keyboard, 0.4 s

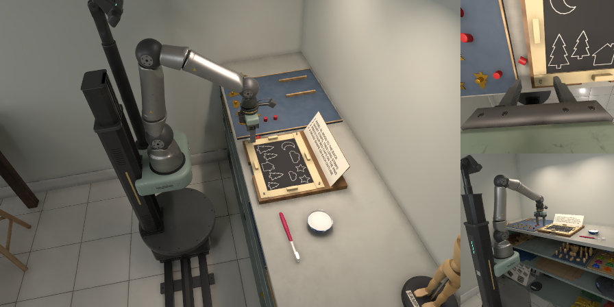R 10 941 1041, 0 100 0, 16 0 -99, 62. Base. Camera 1010, -6 71 70, 100 8 0

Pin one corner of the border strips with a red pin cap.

> a7 f9 w76
